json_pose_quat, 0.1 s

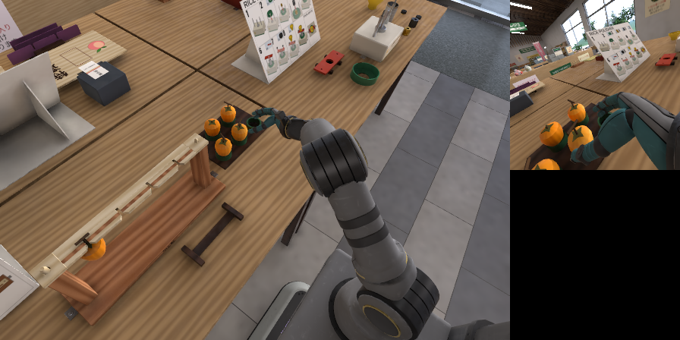R 567 -275 101, 74 45 -50, 45 -88 -12, 68, tips 13 -1 105, 18 80 106, 3 80 106. Base. Camera 213 255 757, 30 -49 -82, -80 -60 6
{"arm": {"position": [0.567, -0.275, 0.101], "rotation": [0.166, -0.849, -0.175, -0.471], "gripper": 0.068, "thumb": [0.013, -0.001, 0.105], "index": [0.018, 0.080, 0.106], "middle": [0.003, 0.080, 0.106]}, "base": [0.000, 0.000, 0.000]}

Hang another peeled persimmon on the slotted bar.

{"arm": {"position": [0.572, -0.280, 0.096], "rotation": [0.164, -0.848, -0.176, -0.472], "gripper": 0.069, "index": [0.018, 0.079, 0.105], "middle": [0.003, 0.079, 0.106]}}
